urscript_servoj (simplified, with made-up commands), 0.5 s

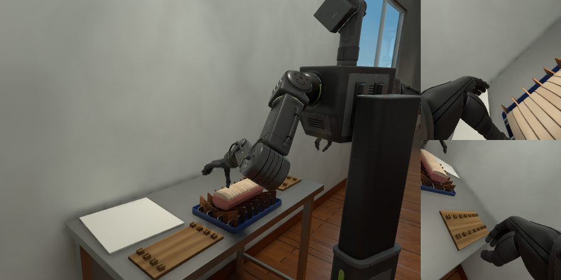R joints -9 81 -18 99 132 -30 -74, 436 -370 191, 18 19 -97, 68 68 26, 15, tips 13 26 105, 18 54 105, 4 53 105, -11 54 102, -24 55 91. L joints -47 41 5 140 -12 -56 61, 321 329 167, 23 9 -97, -91 -32 -24, 81, tips 13 16 100, 18 -94 101, 3 -95 103, -11 -95 99, -24 -93 82. Torso joints 922. Base. Camera -605 834 572, 87 -44 -23, -45 -89 2
right: servoj([-0.1617, 1.4054, -0.3215, 1.7361, 2.3001, -0.5170, -1.2856])
right: rq_move(207)
right: set_thumb([0.013, 0.026, 0.105])
right: set_index([0.018, 0.054, 0.105])
right: set_middle([0.004, 0.053, 0.105])
right: set_ring([-0.011, 0.054, 0.102])
right: set_little([-0.024, 0.055, 0.091])
left: servoj([-0.8145, 0.7118, 0.0955, 2.4396, -0.2098, -0.9775, 1.0636])
left: rq_move(0)
left: set_thumb([0.013, 0.016, 0.100])
left: set_index([0.018, -0.094, 0.101])
left: set_middle([0.003, -0.095, 0.103])
left: set_ring([-0.011, -0.095, 0.099])
left: set_little([-0.024, -0.093, 0.082])
set_torso([0.922])
set_base([0.000, 0.000, 0.0000])

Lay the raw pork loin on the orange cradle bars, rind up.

right: servoj([-0.1620, 1.4078, -0.3214, 1.7377, 2.2999, -0.5158, -1.2837])
right: set_thumb([0.013, 0.025, 0.105])
left: servoj([-1.0966, 0.7374, 0.5908, 2.3313, 0.1995, -0.6801, 0.8788])
left: rq_move(1)
left: set_index([0.018, -0.095, 0.101])
left: set_middle([0.003, -0.094, 0.103])
left: set_ring([-0.011, -0.095, 0.100])
left: set_little([-0.024, -0.094, 0.081])
